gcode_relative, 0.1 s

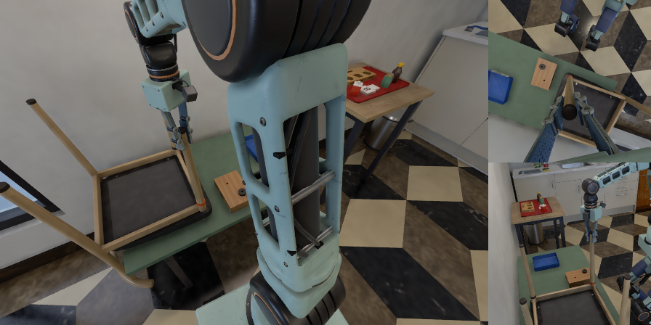R 471 77 421, -1 -1 -100, -65 76 0, 23. Base. Camera -7 102 795, 63 -28 -72, -41 -91 0

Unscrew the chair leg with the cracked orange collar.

G91 G1 X0.0 Y0.0 Z0.0 A0.1 B0.3 C11.4 S12.8
